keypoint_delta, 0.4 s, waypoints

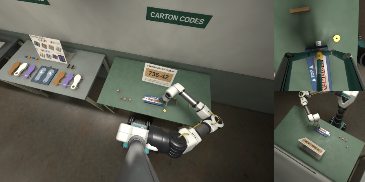R 280 1058 301, 0 100 0, -78 0 -63, 22, tips 0 -17 198, 15 9 199, -15 9 199. Base. Camera 1122, -1 93 38, 100 1 0

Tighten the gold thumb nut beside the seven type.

R499499500493500463508501538t500513496i482492493m515490494 B500500500
